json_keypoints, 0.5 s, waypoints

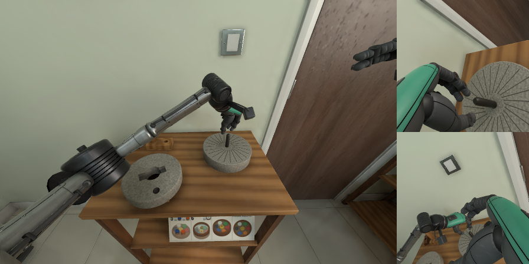R 412 -238 399, 8 91 -40, 100 -6 5, 89, tips 15 -5 124, 23 98 125, 6 99 125, -10 40 66, -21 39 60. L 623 -47 142, 16 14 -98, -74 68 -2, 26, tips 15 -24 125, 23 -66 126, 5 -65 125, -10 -42 57, -22 -42 53. Base. Camera 176 10 437, 81 11 -57, 12 -99 -2
{"right": {"points": [402.0, -347.4, 446.6, 357.4, -234.2, 396.0, 465.8, -241.2, 401.7], "thumb": [14.9, -5.1, 124.2], "index": [23.5, 98.4, 125.2], "middle": [6.3, 99.0, 125.4], "ring": [-9.7, 40.2, 65.8], "little": [-21.2, 38.5, 59.8]}, "left": {"points": [603.4, -63.8, 259.6, 606.0, -31.0, 141.9, 640.1, -62.4, 143.0], "thumb": [14.8, -23.9, 124.9], "index": [22.9, -65.6, 125.7], "middle": [5.5, -65.0, 125.5], "ring": [-10.2, -42.4, 57.4], "little": [-22.0, -41.8, 52.9]}, "base": [0.0, 0.0, 0.000]}

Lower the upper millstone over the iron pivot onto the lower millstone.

{"right": {"points": [435.6, -274.8, 404.2, 375.3, -182.1, 332.4, 477.6, -157.1, 361.9], "thumb": [15.0, -5.3, 124.1], "index": [23.7, 98.1, 125.8], "middle": [6.2, 99.5, 125.8], "ring": [-9.8, 40.4, 66.3], "little": [-21.2, 39.5, 59.8]}, "left": {"points": [539.6, 39.9, 267.5, 526.0, 83.3, 144.2, 599.0, 5.3, 155.4], "thumb": [14.8, 6.6, 124.5], "index": [23.5, -97.8, 125.3], "middle": [6.2, -98.1, 125.1], "ring": [-10.1, -40.7, 65.2], "little": [-21.4, -39.0, 59.2]}, "base": [0.3, 0.1, -0.002]}
